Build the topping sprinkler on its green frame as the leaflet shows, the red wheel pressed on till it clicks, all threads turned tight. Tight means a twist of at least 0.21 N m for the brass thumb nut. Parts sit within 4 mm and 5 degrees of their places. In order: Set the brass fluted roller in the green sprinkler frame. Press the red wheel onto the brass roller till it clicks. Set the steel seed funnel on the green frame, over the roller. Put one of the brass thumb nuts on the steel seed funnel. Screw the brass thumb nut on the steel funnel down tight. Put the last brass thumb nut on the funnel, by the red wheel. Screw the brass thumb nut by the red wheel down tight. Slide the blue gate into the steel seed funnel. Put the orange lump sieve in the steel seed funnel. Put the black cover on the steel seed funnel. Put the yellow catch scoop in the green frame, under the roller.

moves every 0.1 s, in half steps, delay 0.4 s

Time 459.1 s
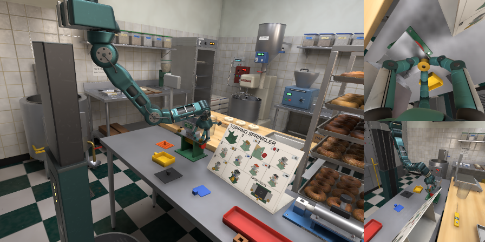C519 R537621531493599512463508408027t500478652i519511651m481511651e471572491

Rt500502499
Rt500498501i501501502m498501502
Ri503502502m501500502
Rt500497501
Rm504498500
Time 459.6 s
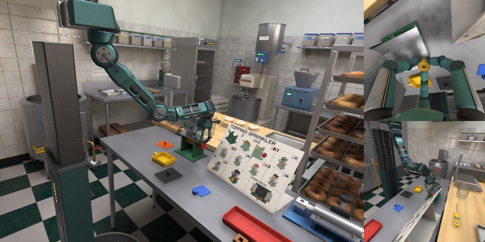C519 R537621531491599511482509402026t500479651i518511651m481511651e475569492

Rm505497500
hold
Rt500504498i494496497m505497497
Rt500516493i479488488m520489487
Rt500526486i467481477m531482475
Rt500526485i468482476m533481473
R502498502500502500500t500520490i475486484m526485481
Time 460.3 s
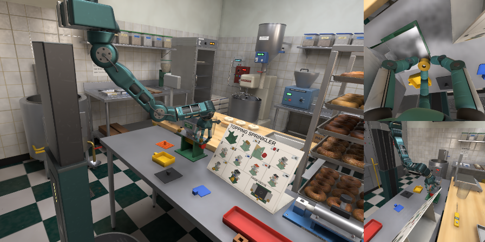C519 R536621531491599511482509402028t500476652i521512653m484510653e474569492

R502494502500514500500t500523487i473484481m529483478
R502492502500526500500t500526485i470483478m532481474
R502492500500534500500t500527484i468482476m533481472
R502492500500536500500
R502492500500536498500i467481475
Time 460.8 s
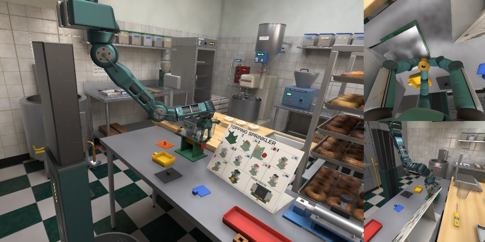C519 R536621531491599510481509402020t500480651i516509650m486508651e474569491

R502494498500536498500t500525485m533481473
R502494496502530500500
R502494496502520500500
R502494496500516500500
R502494496500514500500
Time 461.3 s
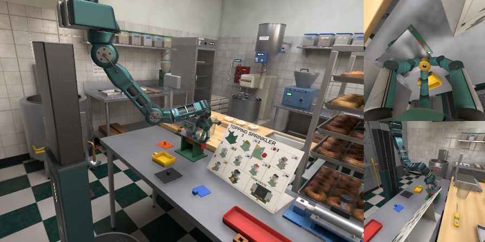C519 R536621531495599512452508412019t500482650i517510651m486508651e467575491

R502494496502514500500
R500498498500498500500
hold
hold
Ri465481473m533482474
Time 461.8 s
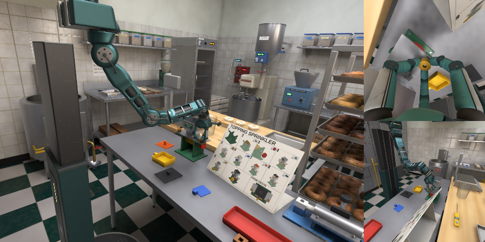C519 R536621531496599513441508420020t500482650i517510651m486508651e465577491

hold
Rt500518490i474486483m525487483
Rt500505497i492495496m508496496
Rt500499500i500500501m499500500
Rt500499500i501500500
Rt500499500i501501500m499501500
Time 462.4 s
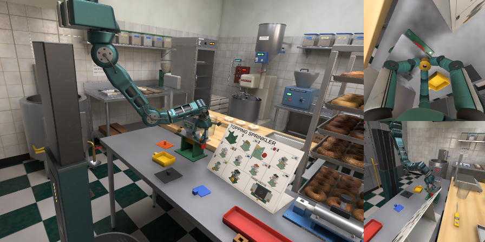C519 R536621532496599513442508419020t500482650i518510651m486508651e466576491

Rt500499499
Rm500500499
hold
Rt500501500
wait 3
R500490498
R500478494
R505470482500496496500t500502499
R508470466500492490500t500501500m499500500
